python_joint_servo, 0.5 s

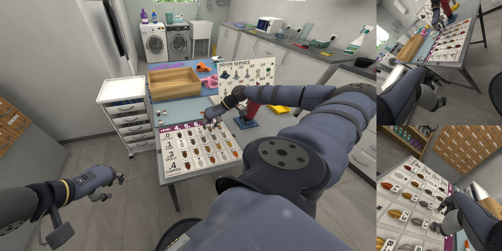R joints 71 104 -92 107 129 -49 -72, 365 -451 63, 4 5 -100, 60 80 6, 19, tips 15 23 125, 15 71 126, 6 43 74, -10 40 66, -21 39 60. L joints 90 46 -99 132 71 -45 21, 374 29 111, 2 -4 -100, -31 95 -5, 18, tips 15 -23 124, 15 -70 125, 6 -44 75, -10 -40 66, -22 -39 59. Torso joints 660. Base. Head -43 46. Camera 109 -55 552, 51 -47 -72, -68 -73 0
right.servo_j([1.248, 1.807, -1.600, 1.863, 2.258, -0.853, -1.254])
right.gripper.move(0.019)
right.move_thumb(0.015, 0.023, 0.125)
right.move_index(0.015, 0.071, 0.126)
right.move_middle(0.006, 0.043, 0.074)
right.move_ring(-0.010, 0.040, 0.066)
right.move_little(-0.021, 0.039, 0.060)
left.servo_j([1.579, 0.796, -1.730, 2.305, 1.233, -0.790, 0.363])
left.gripper.move(0.018)
left.move_thumb(0.015, -0.023, 0.124)
left.move_index(0.015, -0.070, 0.125)
left.move_middle(0.006, -0.044, 0.075)
left.move_ring(-0.010, -0.040, 0.066)
left.move_little(-0.022, -0.039, 0.059)
torso.move(0.660)
base.move(0.000, 0.000, 0.000)
head.move(-0.753, 0.805)

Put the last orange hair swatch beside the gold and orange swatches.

right.servo_j([1.069, 1.798, -1.444, 1.880, 1.799, -0.537, -0.359])
right.gripper.move(0.018)
right.move_index(0.015, 0.070, 0.126)
left.servo_j([1.577, 0.796, -1.731, 2.304, 1.232, -0.789, 0.363])
left.move_thumb(0.015, -0.024, 0.124)
left.move_middle(0.006, -0.043, 0.074)
left.move_little(-0.021, -0.039, 0.060)
